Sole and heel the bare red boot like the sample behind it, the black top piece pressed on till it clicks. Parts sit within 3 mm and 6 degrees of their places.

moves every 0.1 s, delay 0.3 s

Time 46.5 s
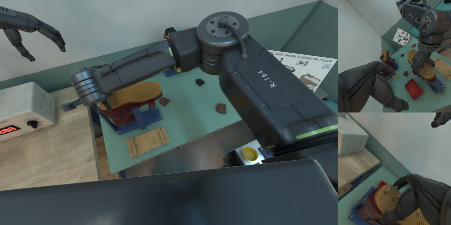C561 R438607320499600501459499591070t513498604i520581605m506581605r492535548l482535543e521548315 L409565331500600500416500445066t513500605i518421605m503421605r490421602l477421590e373526248 E495561

R501490499i500501500r500500503l501499502
R501479499r500500502
R504463500r500500502l500500501
R510451502500501500500t500503500i500496500m500497500l500500502e510469500
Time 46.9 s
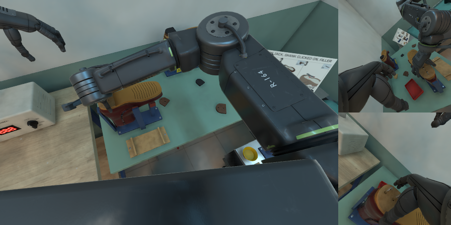C561 R438607320499600501459499591081t513493604i520586605m506586605r492534553l482533547e521548315 L409565331500600500416500445066t513500605i518421605m503421605r490421602l477421590e373526248 E495561

R530454508500504500500t500505501i500498500m500498500e525455501
R551465513500507499500t500511502i499495501m500495500r500500499l500501500e540442499
R569484518500509499500t500502500i500499500m500499500r500500501l500501500e550438495
R578500520499511499500t500499500m500498500e554446492
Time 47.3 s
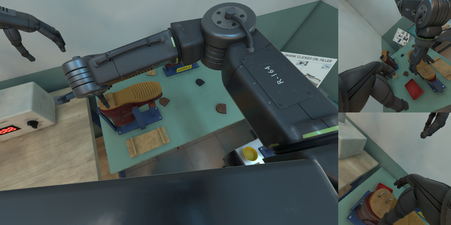C561 R439598321499600501460498591081t513492604i520586605m506587605r492534555l482533549e523543315 L409565331500600500416500445066t513500605i518421605m503421605r490421602l477421590e373526248 E495561

R582513520499512499500r500500501l500500501e557468495
R582521519499512499500e560489498
R581527518499511499500e561505500
R581531518499511499500e562512498
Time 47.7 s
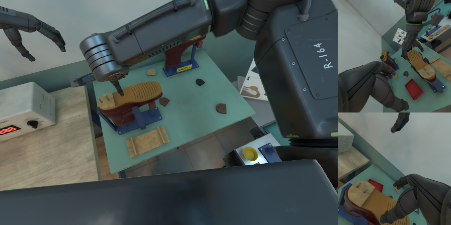C561 R456591326499600502467498594072t513498605i520582605m506583605r492533556l482533550e537525314 L409565331500600500416500445066t513500605i518421605m503421605r490421602l477421590e373526248 E495561

R580534517499510499500e561517496
R579536515499510500500
R578537514500510499500
R577539513500510499500
